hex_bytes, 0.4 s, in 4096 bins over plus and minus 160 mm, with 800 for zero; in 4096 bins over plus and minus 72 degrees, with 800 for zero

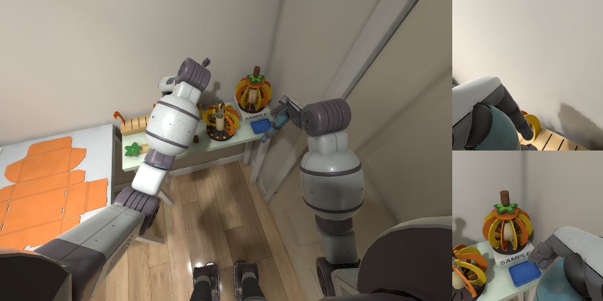R 164 546 433, -47 88 9, 41 12 91, 119, tips 21 -14 152, 30 130 154, 6 130 155. L -208 585 600, -3 98 20, 94 10 -34, 0, tips 22 -44 153, 24 -74 155, 9 -55 93. Base. Camera 757, 0 86 51, 100 0 0

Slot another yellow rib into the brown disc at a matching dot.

8008008008008008000008008008008008008008008008007D45A482988285E551FEC800800800800800800800800800800800800
